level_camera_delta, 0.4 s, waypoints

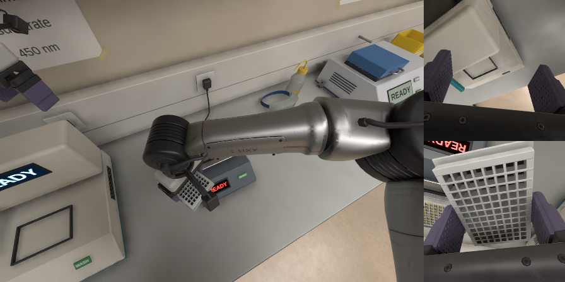R -70 398 141, 0 100 0, -59 0 -80, 81. L -388 229 262, 0 100 0, 96 0 -26, 94. Base. Camera 609, 0 84 55, 100 0 0

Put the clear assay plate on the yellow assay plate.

R526487572501466500490 L500500500 B500500500
